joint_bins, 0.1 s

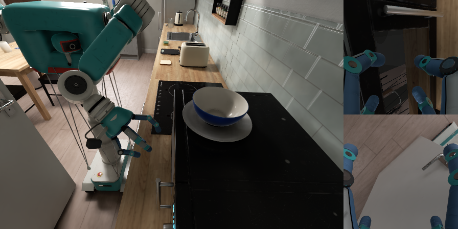R joints -2 134 -7 77 -45 93 76, 325 -601 1380, 0 0 -100, 0 100 0, 126, tips 0 -73 123, 72 0 123, 0 72 123, -72 0 123. L joints 101 49 -120 72 -103 80 -10, 594 452 1172, 18 71 -68, 63 -62 -47, 71, tips 0 32 123, 35 0 123, 0 -53 122, -31 0 123. Torso joints 625. Camera 871 514 1510, -77 2 -64, -1 100 4

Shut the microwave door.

128 128 128 128 128 128 128 255 128 128 128 128 128 128 128 128 128 128 128 128 128 125 129 129 129 130 131 105 128 128 128 128 128 128 128 130 128 128 128 128 128
